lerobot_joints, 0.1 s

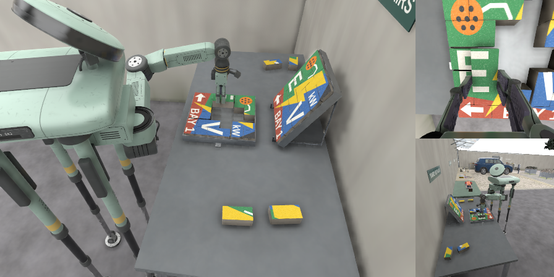R joints -96 102 78 100 78 99 9, 581 356 91, 1 3 -100, -26 -96 -3, 51. Torso joints 570. Base. Camera 387 -690 858, 8 70 -71, 99 -13 -2
{"j1.pos": -96.3, "j2.pos": 102.3, "j3.pos": 78.4, "j4.pos": 100.0, "j5.pos": 77.5, "j6.pos": 98.6, "j7.pos": 9.4, "grip.pos": 42, "t1.pos": 570.2, "forward.pos": 0.0, "left.pos": 0.0, "turn_left.pos": 0.0}

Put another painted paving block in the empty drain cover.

{"j1.pos": -97.4, "j2.pos": 101.9, "j3.pos": 80.2, "j4.pos": 105.0, "j5.pos": 82.0, "j6.pos": 95.6, "j7.pos": 6.5, "grip.pos": 36, "t1.pos": 570.4, "forward.pos": 0.0, "left.pos": 0.2, "turn_left.pos": 0.0}
